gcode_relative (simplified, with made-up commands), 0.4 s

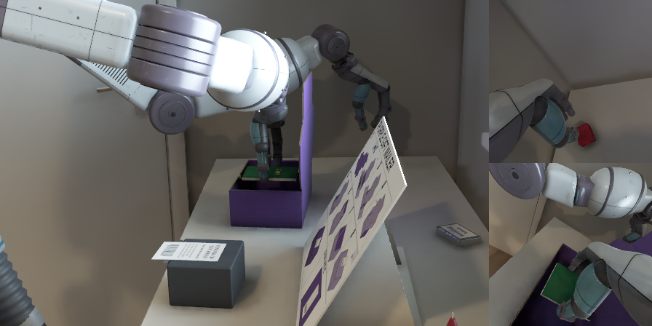R 584 227 106, 0 -1 -100, 9 100 -1, 80, tips 22 8 153, 30 108 155, 6 109 155. L 846 565 128, 0 0 -100, -86 -52 0, 26, tips 21 -34 153, 30 -81 155, 6 -81 154. Base. Camera 671 -1273 543, -9 96 -27, 100 8 -4

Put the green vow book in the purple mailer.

T1 G91 G1 X6.9 Y-1.0 Z-49.1 A0.0 B-0.1 C-0.5 S65.1
T2 G91 G1 X0.0 Y0.0 Z0.0 A0.0 B0.0 C0.0 S26.6
